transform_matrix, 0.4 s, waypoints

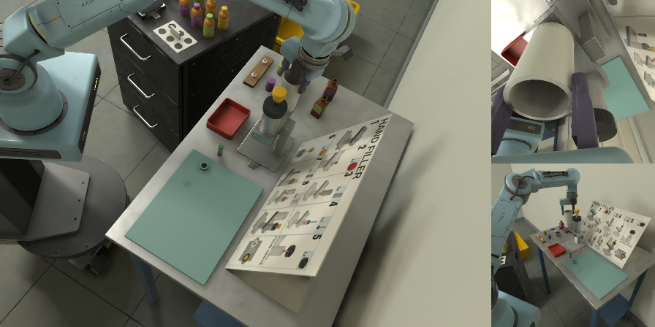R 713 -28 1033, 0 0 -100, 59 -81 0, 55. Base. Camera 480 -621 1689, 13 50 -86, 99 -2 14
matrix: 0.810 0.586 -0.003 0.713 0.586 -0.810 -0.001 -0.028 -0.004 -0.001 -1.000 1.033; gripper: 0.055
base: 0.000 0.000 0.000

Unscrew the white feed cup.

matrix: 0.054 0.999 -0.005 0.723 0.999 -0.054 0.004 -0.008 0.004 -0.005 -1.000 1.032; gripper: 0.044
